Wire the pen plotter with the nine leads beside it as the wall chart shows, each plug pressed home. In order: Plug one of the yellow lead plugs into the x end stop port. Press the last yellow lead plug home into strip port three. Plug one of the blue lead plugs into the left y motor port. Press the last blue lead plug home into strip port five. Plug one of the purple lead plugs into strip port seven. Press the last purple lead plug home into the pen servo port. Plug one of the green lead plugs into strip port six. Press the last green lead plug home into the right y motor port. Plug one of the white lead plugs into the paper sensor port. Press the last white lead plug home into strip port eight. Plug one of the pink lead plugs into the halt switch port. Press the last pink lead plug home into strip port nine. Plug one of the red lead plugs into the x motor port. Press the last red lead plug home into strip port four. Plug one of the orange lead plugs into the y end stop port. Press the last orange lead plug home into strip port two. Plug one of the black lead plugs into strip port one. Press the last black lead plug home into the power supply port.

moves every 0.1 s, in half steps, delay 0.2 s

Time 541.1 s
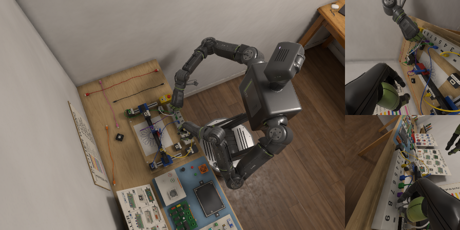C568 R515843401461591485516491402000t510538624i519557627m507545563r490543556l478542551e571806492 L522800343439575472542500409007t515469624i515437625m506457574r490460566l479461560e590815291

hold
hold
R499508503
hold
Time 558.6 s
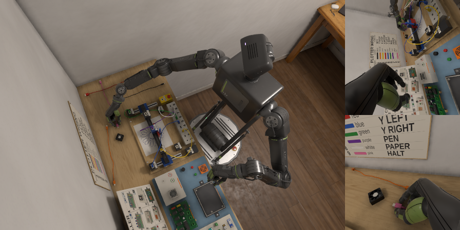C568 R427856379528573438409500458005t517532625i516561626m506543574r490541566l478539559e500808454 L559797285461574446581500441007t515469624i515437625m506457574r490460566l479461560e649811291

Rt499504498i501495498
Rt500509497i502490496m500500498r500500498l501500499
R506510502t500514495i503485494m500500497r500500497l501500497
Rt499515495i502485494m500500497
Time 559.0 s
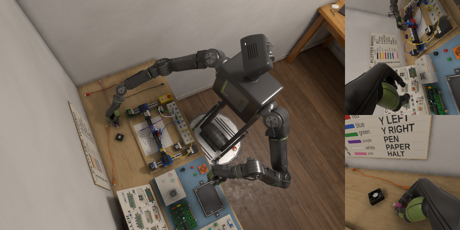C568 R427856379528573438409499458001t516534625i516558627m506543574r490541566l478539559e500808454 L559797285461574446581500441007t515469624i515437625m506457574r490460566l479461560e649811291

Rt499515495m500500497r500500497
Rm500500497r500500497l501500498
Rm500500497l501500498
Rm500500497r500500497l500500498
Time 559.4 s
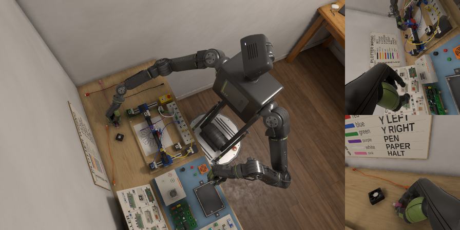C568 R427856379528573438409500458000t517535624i516557625m506544571r490540563l479539557e500808454 L559797285461574446581500441007t515469624i515437625m506457574r490460566l479461560e649811291

Rm500500497l500500498
R504506502t500507498i501493498m500500499r500500499l500500499
R504502502t500499500i500499500m500500502r500500501l500500501
R504502502504500500500t500498500i500502500m500500502
R504502500506500504500t500496500i499504500
R506502500510502506500i499505500
